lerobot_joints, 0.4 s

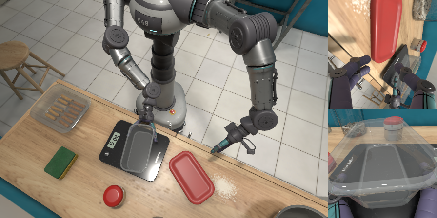R joints 76 -21 58 52 8 55 23, 461 146 41, 92 25 -30, 26 -97 0, 83, tips 0 -50 96, 8 50 96, -8 49 96. L joints 126 37 -26 75 66 -54 56, 405 393 89, 61 -40 -68, 57 -37 73, 29, tips 0 20 96, 8 -20 96, -8 -20 97. Torso joints 278. Camera 601 305 657, -40 -20 -89, -44 90 0
{"right_j1.pos": 76.4, "right_j2.pos": -21.0, "right_j3.pos": 58.3, "right_j4.pos": 51.7, "right_j5.pos": 8.3, "right_j6.pos": 55.5, "right_j7.pos": 23.3, "right_grip.pos": 100, "right_thumb_x.pos": 0.0, "right_thumb_y.pos": -50.4, "right_thumb_z.pos": 95.8, "right_index_x.pos": 7.6, "right_index_y.pos": 49.6, "right_index_z.pos": 96.4, "right_middle_x.pos": -7.6, "right_middle_y.pos": 49.2, "right_middle_z.pos": 96.5, "left_j1.pos": 126.2, "left_j2.pos": 37.2, "left_j3.pos": -26.3, "left_j4.pos": 74.9, "left_j5.pos": 65.8, "left_j6.pos": -54.2, "left_j7.pos": 56.3, "left_grip.pos": 35, "left_thumb_x.pos": 0.0, "left_thumb_y.pos": 20.4, "left_thumb_z.pos": 95.9, "left_index_x.pos": 7.6, "left_index_y.pos": -19.8, "left_index_z.pos": 96.5, "left_middle_x.pos": -7.6, "left_middle_y.pos": -20.1, "left_middle_z.pos": 96.6, "t1.pos": 278.0}

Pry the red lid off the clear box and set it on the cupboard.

{"right_j1.pos": 80.2, "right_j2.pos": -15.9, "right_j3.pos": 58.8, "right_j4.pos": 70.7, "right_j5.pos": 7.9, "right_j6.pos": 68.0, "right_j7.pos": 25.8, "right_grip.pos": 100, "right_thumb_x.pos": 0.0, "right_thumb_y.pos": -51.0, "right_thumb_z.pos": 95.7, "right_index_x.pos": 7.6, "right_index_y.pos": 49.8, "right_index_z.pos": 96.5, "right_middle_x.pos": -7.6, "right_middle_y.pos": 48.4, "right_middle_z.pos": 96.6, "left_j1.pos": 126.2, "left_j2.pos": 37.2, "left_j3.pos": -26.3, "left_j4.pos": 74.9, "left_j5.pos": 65.8, "left_j6.pos": -54.2, "left_j7.pos": 56.3, "left_grip.pos": 35, "left_thumb_x.pos": 0.0, "left_thumb_y.pos": 20.4, "left_thumb_z.pos": 95.9, "left_index_x.pos": 7.6, "left_index_y.pos": -20.3, "left_index_z.pos": 96.3, "left_middle_x.pos": -7.6, "left_middle_y.pos": -20.2, "left_middle_z.pos": 96.6, "t1.pos": 278.0}
